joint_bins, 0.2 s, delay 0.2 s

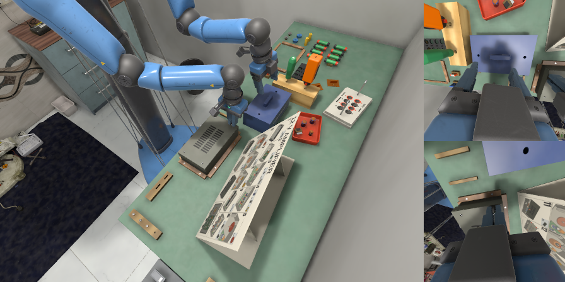R joints -33 20 70 0 -91 -58, 480 45 94, 0 0 -100, 100 1 0, 8. L joints -5 8 100 -10 -98 -8, 523 217 172, 18 15 -97, -17 -97 -18, 71. Torso joints 816. Base. Camera 785 -396 780, -39 39 -83, 80 59 -9

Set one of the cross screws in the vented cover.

128 128 126 128 130 128 0 128 128 128 128 128 128 192 128 128 128 128
